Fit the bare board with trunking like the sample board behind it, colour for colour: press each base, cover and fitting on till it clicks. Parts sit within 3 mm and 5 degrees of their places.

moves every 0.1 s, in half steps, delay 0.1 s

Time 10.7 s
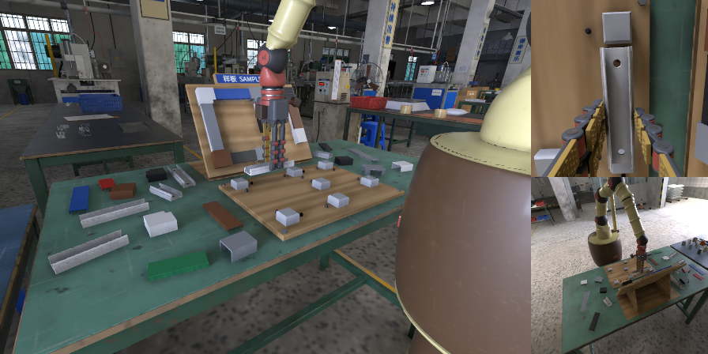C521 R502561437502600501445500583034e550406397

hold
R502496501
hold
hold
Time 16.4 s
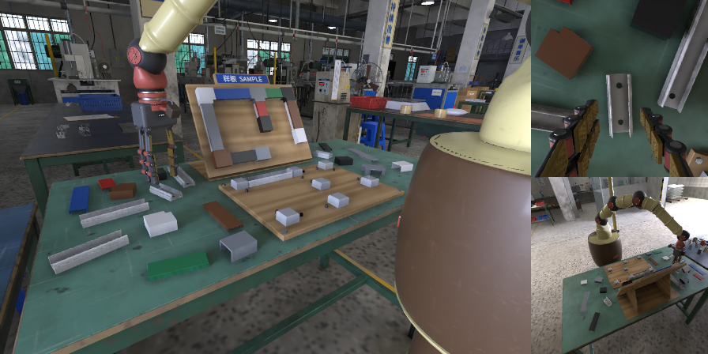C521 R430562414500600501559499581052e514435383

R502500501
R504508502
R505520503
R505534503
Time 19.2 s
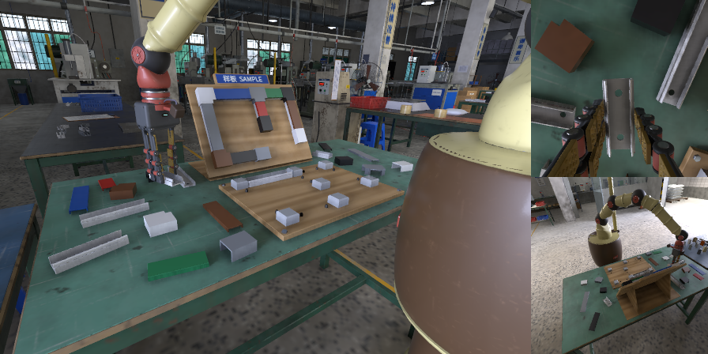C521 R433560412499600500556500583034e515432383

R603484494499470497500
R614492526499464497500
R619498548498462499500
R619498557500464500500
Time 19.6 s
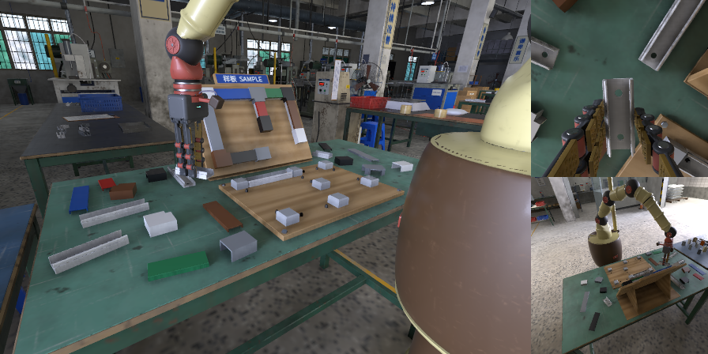C521 R455557413499600500534500594034e526418382

R617496560501464498500
R617496562502462496500
R614496563501462498500
R613498565501464498500
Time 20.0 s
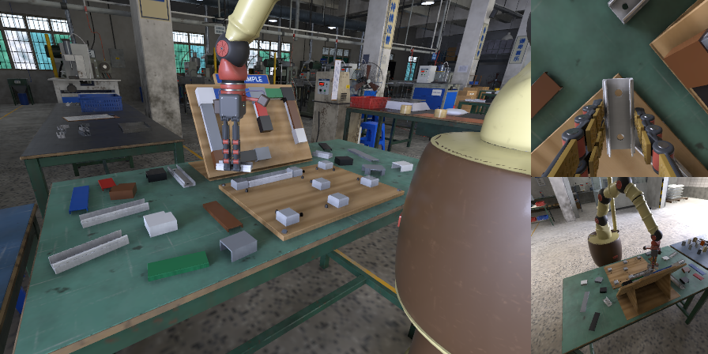C521 R479557426499600500507500600034e539409389

R612496567501464498500
R614498568501462498500
R611498569503462499500
R612502567501464498500
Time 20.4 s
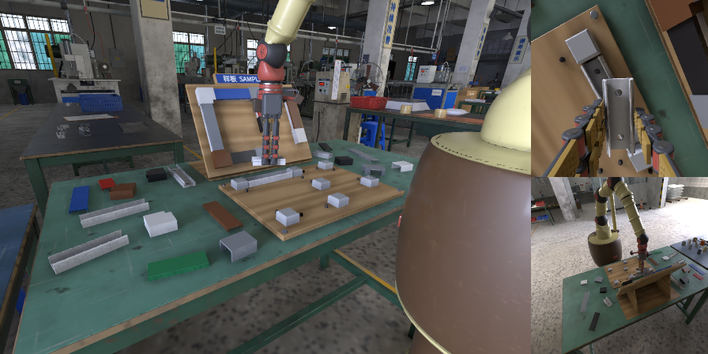C521 R503557440499600499480501598034e551405397

R612508567501464498500
R610512566501464498500
R600516561503468499500
R582514550504472497500
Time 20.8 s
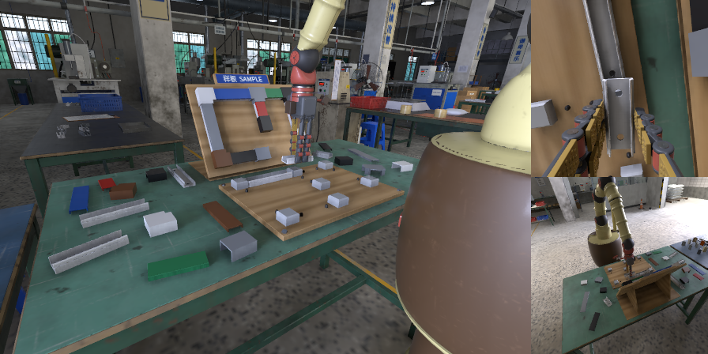C521 R526560453499600499455501589034e562404406

R554510530504482497500
R525502517501492498500
R508498506501496498500
hold
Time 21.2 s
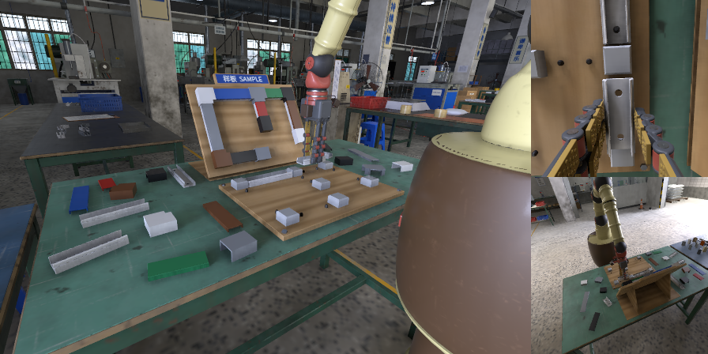C521 R536562459500600499445501583034e568405411

hold
hold
hold
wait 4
R499504497
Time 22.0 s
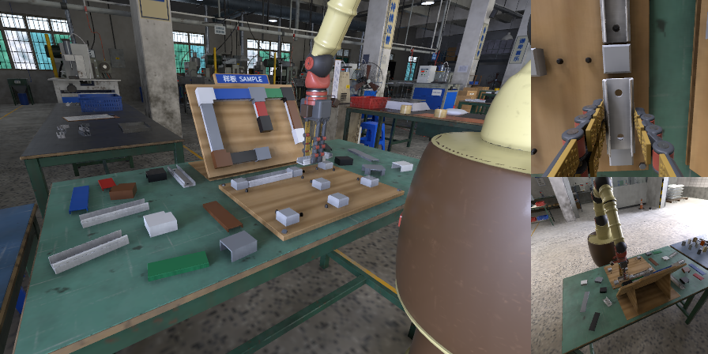C521 R536562459500600500444500583034e568405411

R500510496
R502518496
R501522498
R501524498
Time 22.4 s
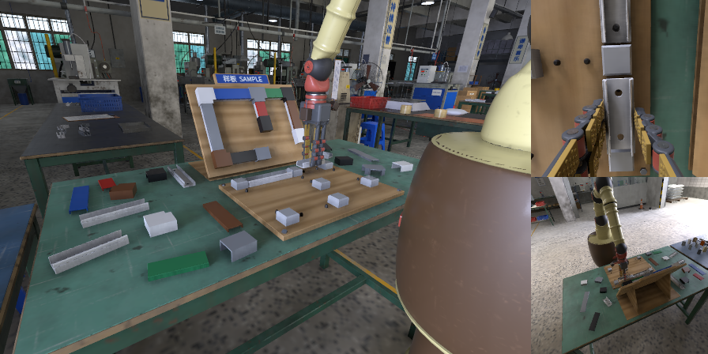C521 R536565459500600500444500583034e567407412

R501522498
R504518497
R504516497
R501514498
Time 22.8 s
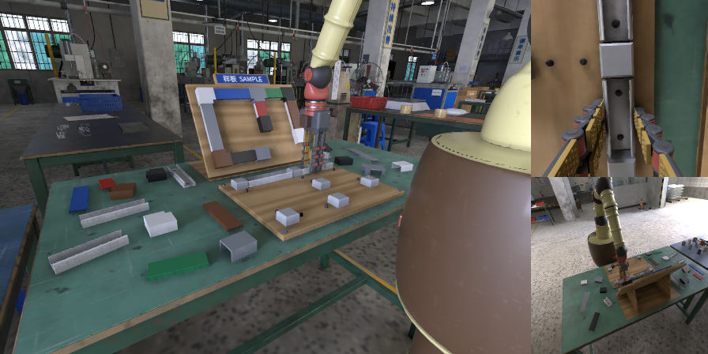C521 R536570459500600500444500583034e565410414

R502518496
R502522496
R502522496
hold
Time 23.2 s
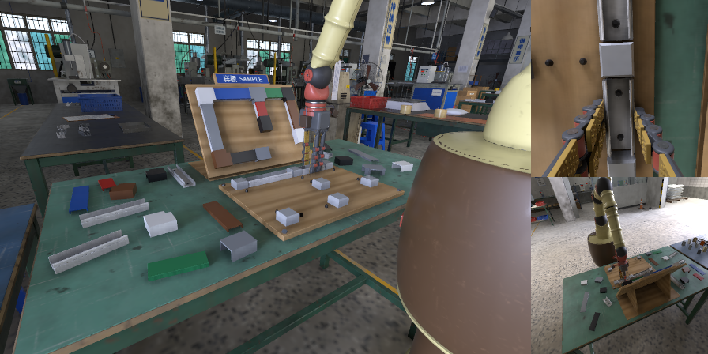C521 R536570459500600500444500583034e565411415

hold
R502512496
R501502498500500500517
R501500498
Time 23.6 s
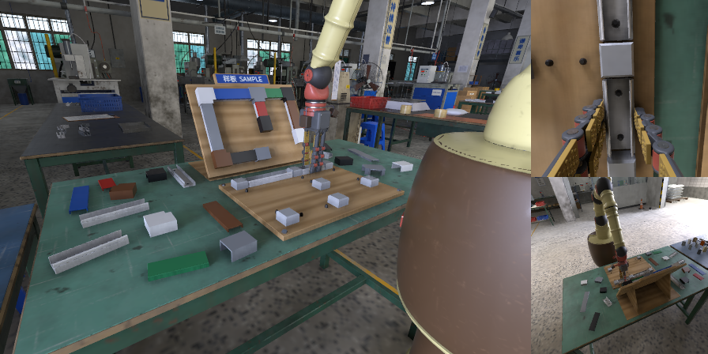C521 R536570459500600500444500583034e565411415

hold
hold
hold
hold
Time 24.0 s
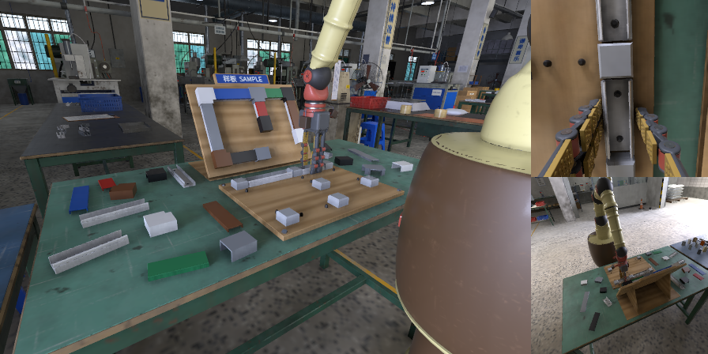C521 R536570459500600500444501583047e565411415

hold
hold
hold
R501482498
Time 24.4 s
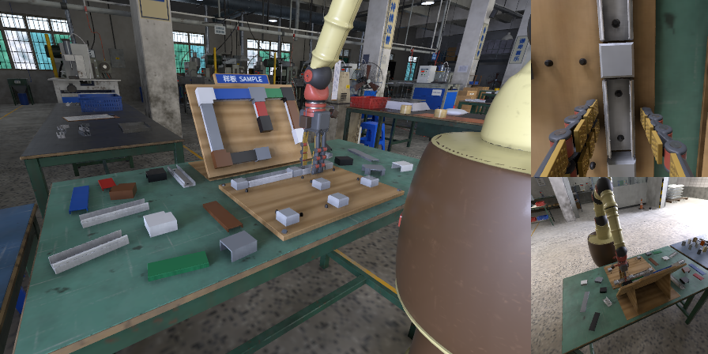C521 R536570459500600500444500583052e565411414

R502466501502502501500
R507444508502508501500
R521434517500514500500
R538448545500530500500
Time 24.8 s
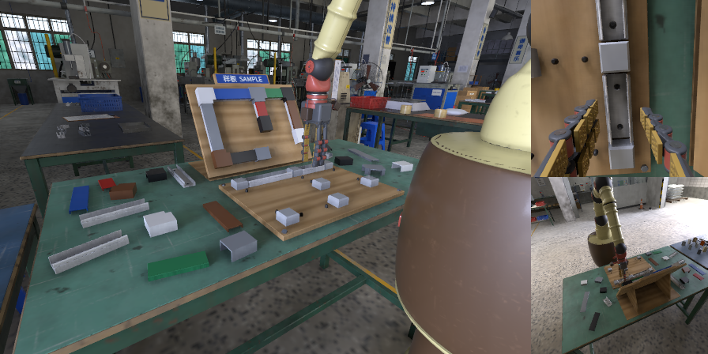C521 R537562461500600501448499585052e568406412

R558474570498548499500
R573494588498562499500
R580498598500568500500
R581500600500570500500
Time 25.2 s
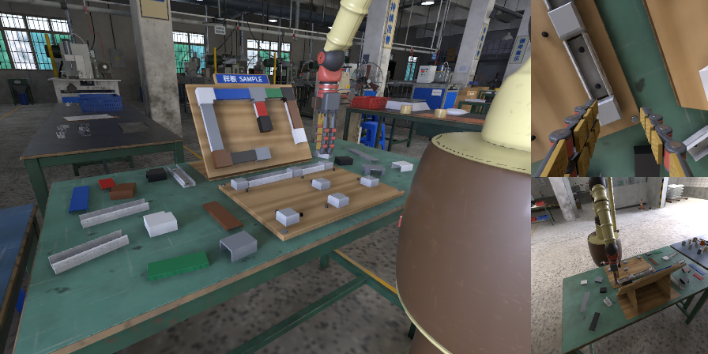C521 R550557476500600500482500598052e575405416

R575502602501570498500
R554508610503568499500
R530512614503568499500
R492516600501562498500
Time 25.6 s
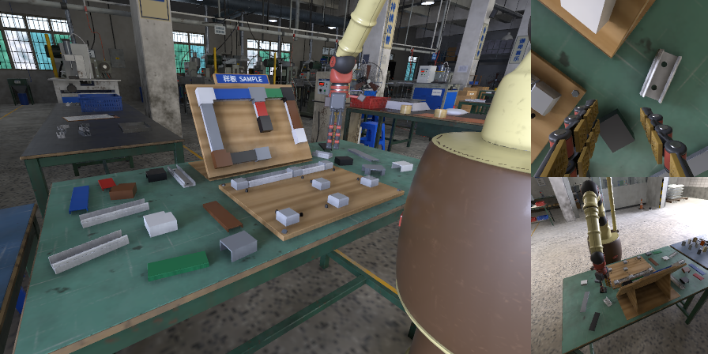C521 R563559499499600499533501594052e584412428

R461516577501552498500
R461510545503534499500
R477502520504516500500
R492496503504506500500
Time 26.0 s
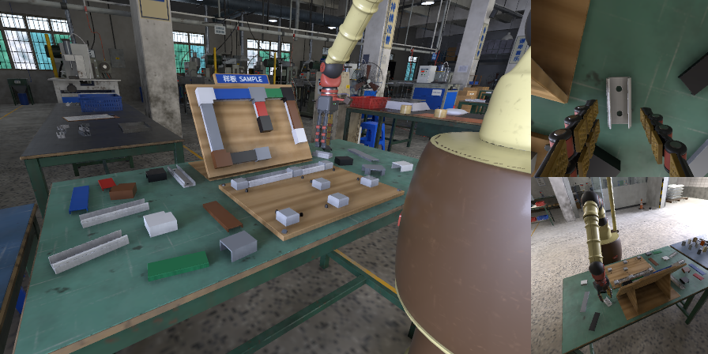C521 R558563514500600498562501578052e581423438

hold
hold
hold
hold
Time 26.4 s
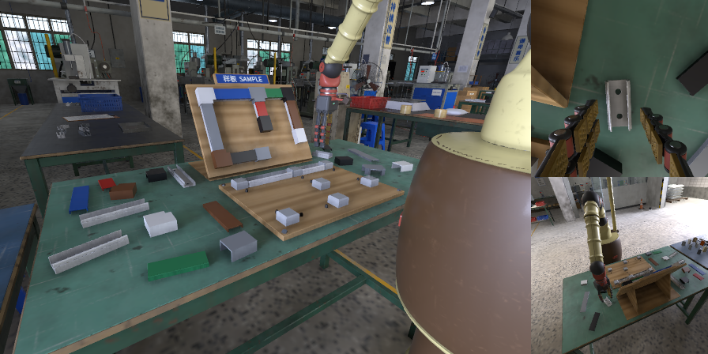C521 R557562514500600500563500577052e580424438

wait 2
R500496496
hold
R499496497
hold
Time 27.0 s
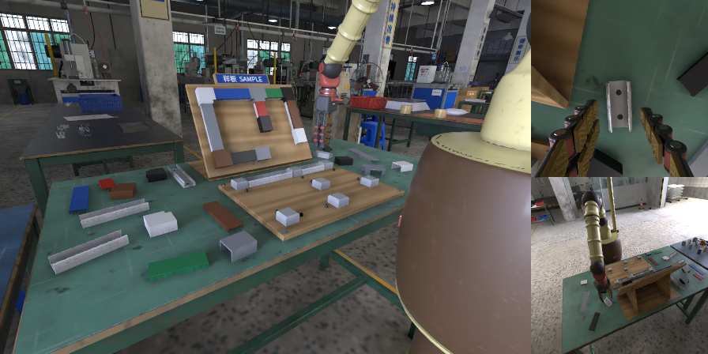C521 R557563514500600500563500577052e580424438

hold
R502508496
R502520496
R502534496500498500500
R499538497
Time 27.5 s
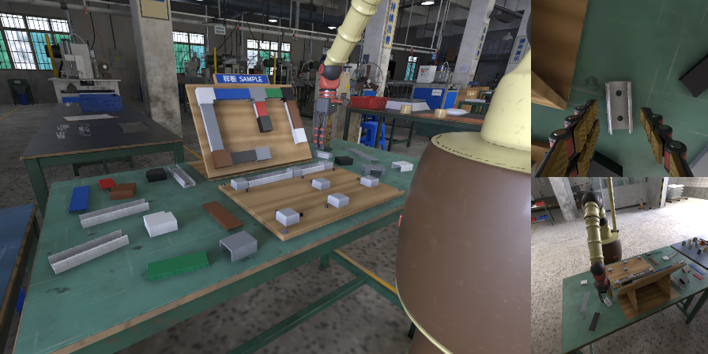C521 R557565514500600500563500577052e580425439

R499532497
R500518496
R502506496
hold
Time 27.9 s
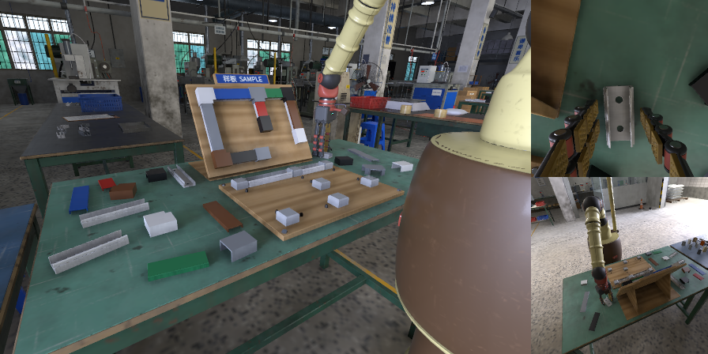C521 R557572514500600500563500578052e579430441

hold
R501496498500500500460
R499496497500500500460
R499496497500500500460
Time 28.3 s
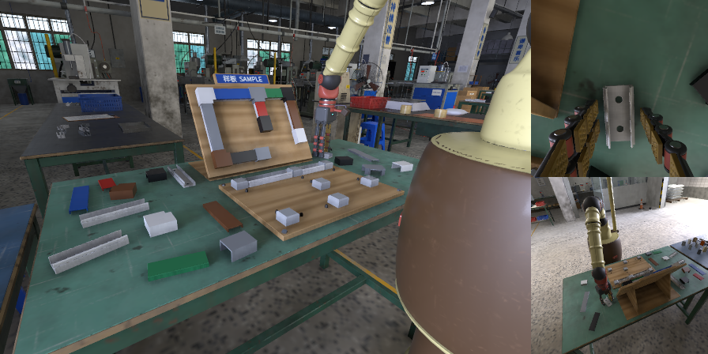C521 R557573514500600500563500578052e579430441

hold
hold
R501496498500500500460
R501496498500500500460
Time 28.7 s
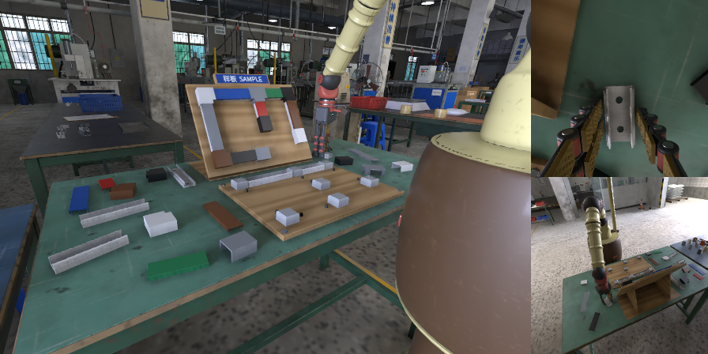C521 R557573514500600500563500578037e579430441

R501496498500500500464
hold
hold
hold
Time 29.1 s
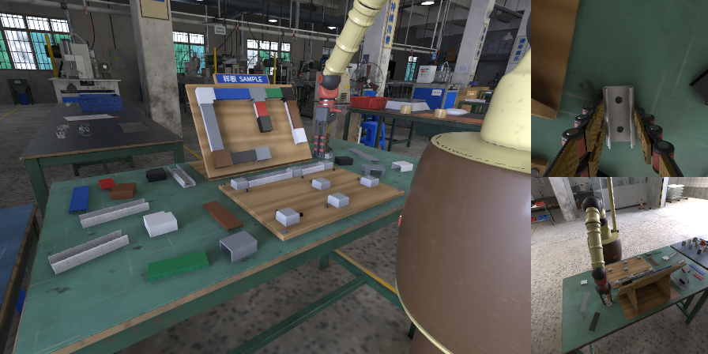C521 R557573515500600499562500578035e579430441

hold
R500482496
R500464496
R506436492
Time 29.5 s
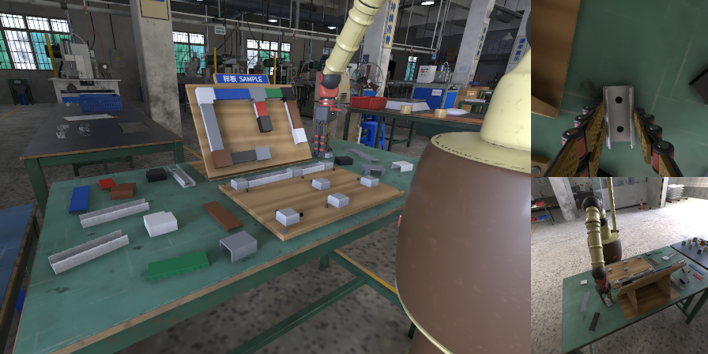C521 R557571514500600500563500578034e579430441

R514422480500502500500
R531432457500506500500
R542460431500508500500
R525482406500510500500
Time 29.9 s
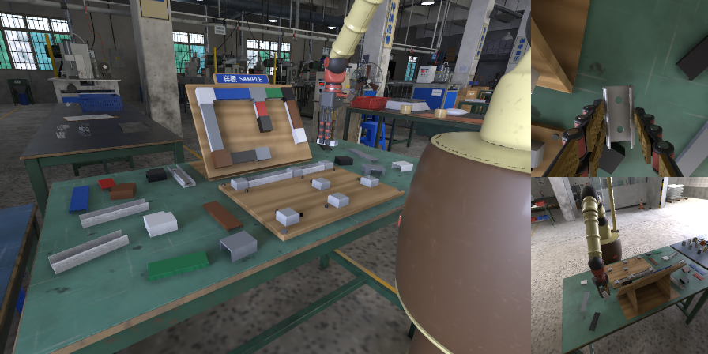C521 R562558508500600500565500576034e583418434

R495492389498512499500
R465496383498512499500
R450498386498512499500
R442498388498512499500
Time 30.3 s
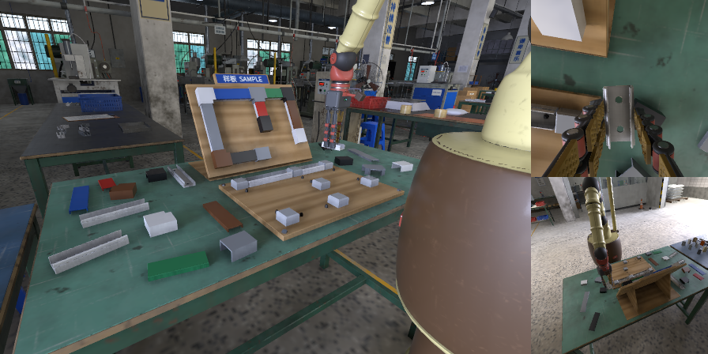C521 R559556486500600501571499570034e583407423

R439498391497512501500
R437498395497512501500
R435500394497512501500
R434506393499512502500
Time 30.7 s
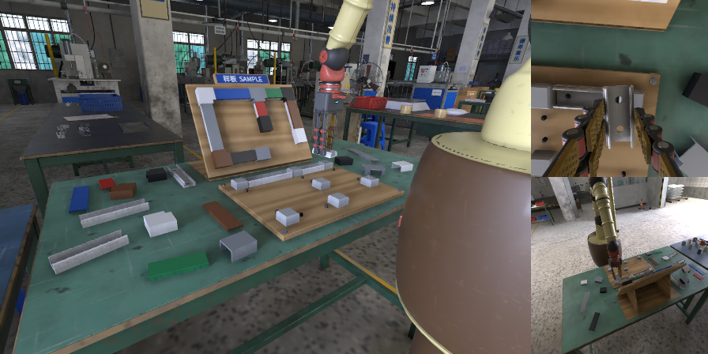C521 R546557463501600501577499564034e576402411

R434512396499512502500
R443516406497510501500
R450514423496508503500
R469510448496506503500
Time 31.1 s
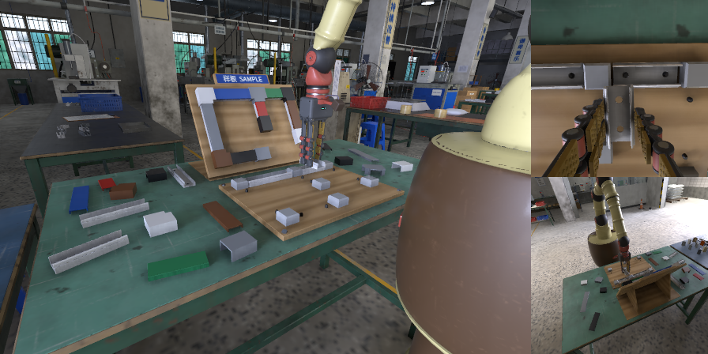C521 R533560442501600501582499557034e567400401

R485504475499504502500
R494498493
hold
R502498501
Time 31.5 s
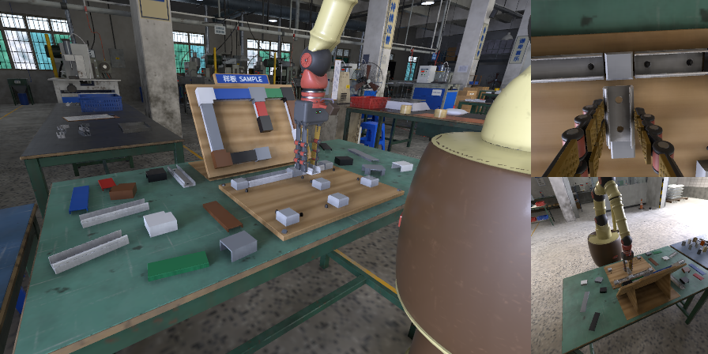C521 R529561437500600500583500555034e564401398

hold
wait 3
R504496502
hold
hold
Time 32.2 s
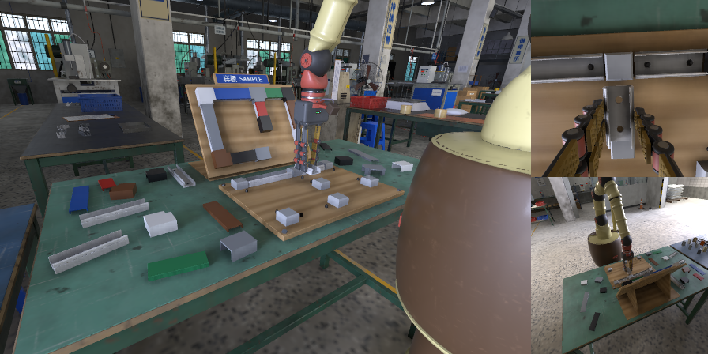C521 R530561437500600500583500555034e564401399

R503498499
hold
R503502499
R503506499
R503514499
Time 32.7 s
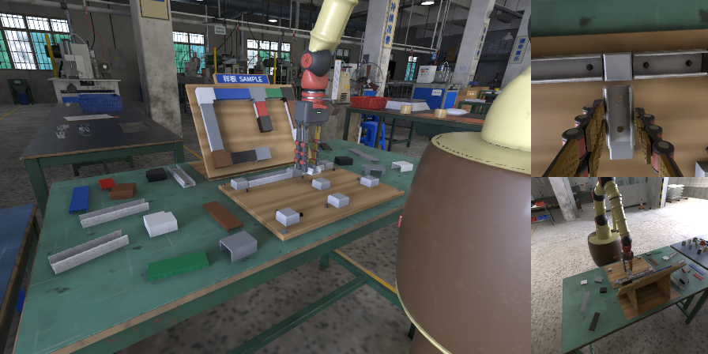C521 R530562437500600500583500555034e564401399

R503520499
R503524499
R503522499
R503520499
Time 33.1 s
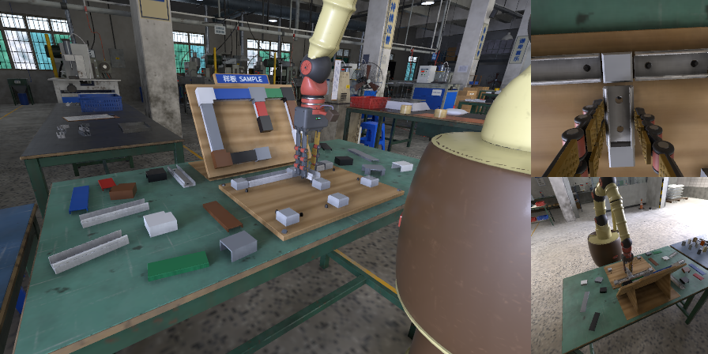C521 R530566437500600500583500555034e562404401

R503516499
R503514499
R503516499
R503518499
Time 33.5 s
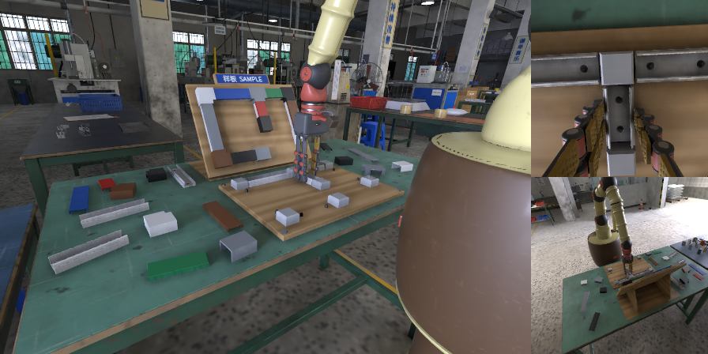C521 R530569437500600500583500555034e561406403

R504522497
hold
R504522497
hold
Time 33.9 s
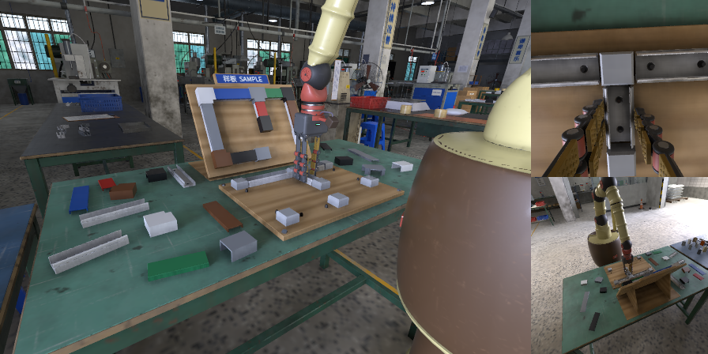C521 R530570437500600500583500555034e560407403

hold
R504512497
R503502499500500500517
R503500499
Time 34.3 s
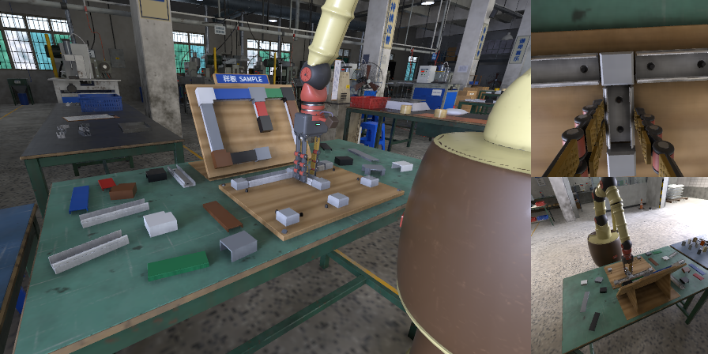C521 R530570437500600500583500555034e560407403

hold
hold
hold
hold
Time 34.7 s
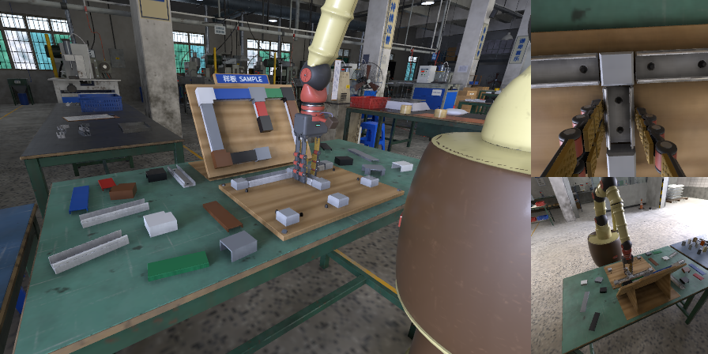C521 R530570437500600500583500555042e561407403

hold
hold
hold
hold
R501484498
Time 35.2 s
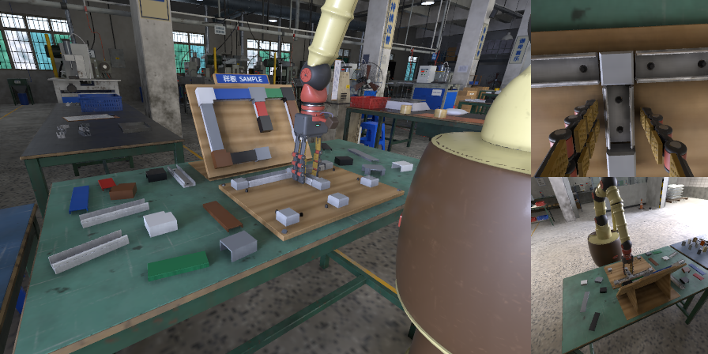C521 R530570437500600500583500555052e561406403

R499466497500500500495
R488444497
R475434492
R443452484
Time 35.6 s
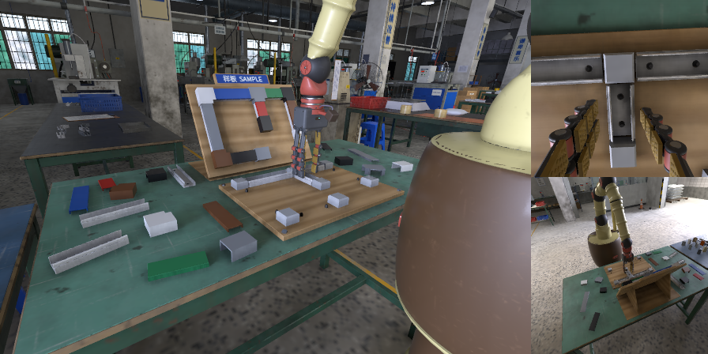C521 R529564437500600500583500555051e563402399

R411478478
R387496473
R377498470
R376498468
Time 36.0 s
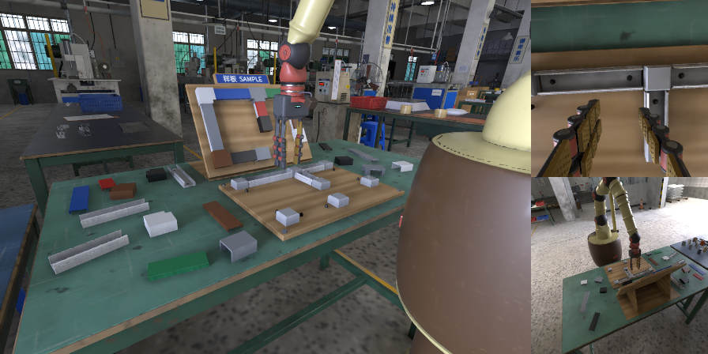C521 R511557433501600500583499555047e556402394

R376496468
R376496468
R376496472
R375498478
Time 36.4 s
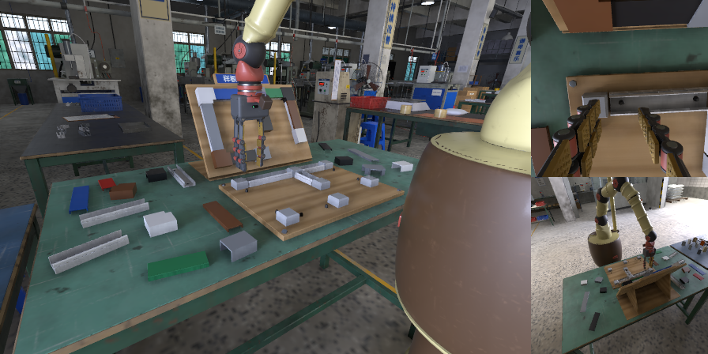C521 R484557426501600501583499555047e542408390

R373498484
R373500493
R377500508
R391506539
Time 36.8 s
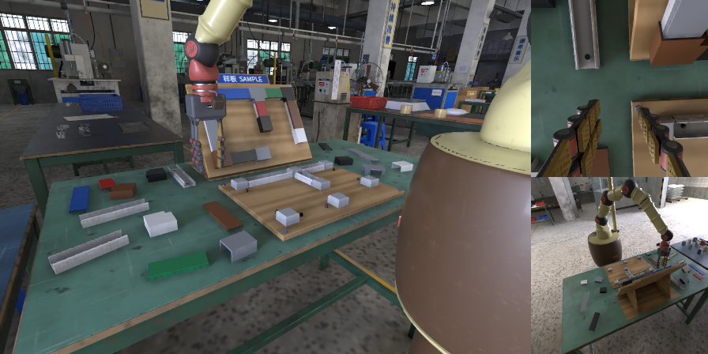C521 R457558423501600500583499555047e528419388

R407514569
R433518585
R456516583
R479508559
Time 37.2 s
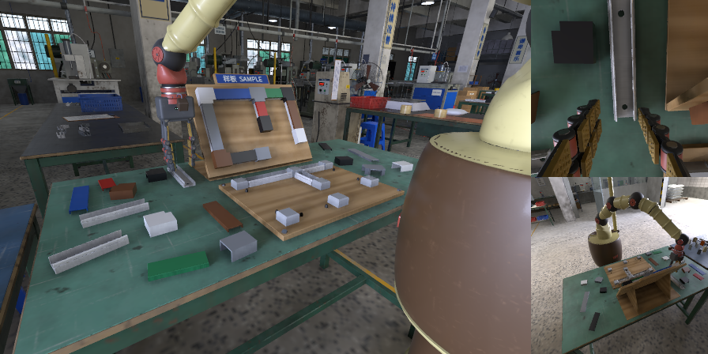C521 R436561435502600500583499555047e517437395

R493502530
R499496511
hold
hold
